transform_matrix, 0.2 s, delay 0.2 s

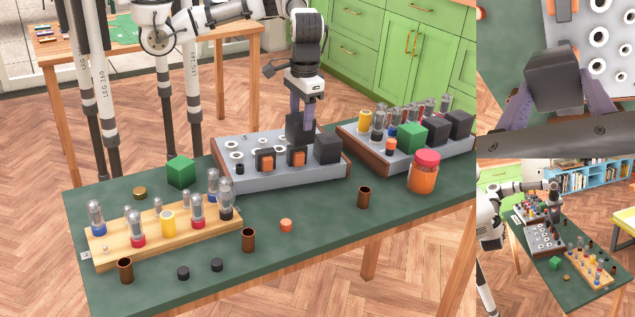R 721 164 196, 0 0 -100, -99 15 0, 55. Base. Camera 1504 -473 729, -73 42 -54, 51 86 -1
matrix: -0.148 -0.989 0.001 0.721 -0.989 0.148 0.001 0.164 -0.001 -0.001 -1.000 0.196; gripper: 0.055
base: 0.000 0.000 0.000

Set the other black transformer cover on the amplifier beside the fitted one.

matrix: -0.278 -0.961 -0.002 0.704 -0.961 0.278 0.001 0.172 0.000 0.002 -1.000 0.189; gripper: 0.045
